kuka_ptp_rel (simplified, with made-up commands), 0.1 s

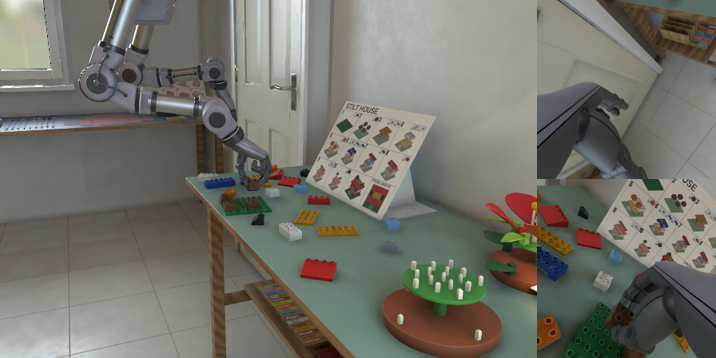R joints -29 6 111 14 -45 -13, 303 -273 67, 1 2 -100, 98 20 1, 25, tips 15 25 124, 22 66 125, 5 65 125, -12 42 56, -28 40 51. L joints -29 11 126 -4 -89 -1, 218 358 152, -47 26 -85, -88 -3 48, 96, tips 15 12 123, 26 -105 124, 5 -106 125, -16 -106 122, -39 -101 104. Torso joints 576. Base. Camera 176 -1581 428, 12 96 -26, 99 -13 0

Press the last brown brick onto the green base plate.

R: PTP_REL {A1 -0.68, A2 -0.55, A3 -0.33, A4 -1.20, A5 1.13, A6 1.28}
R: GRIP(10.6)
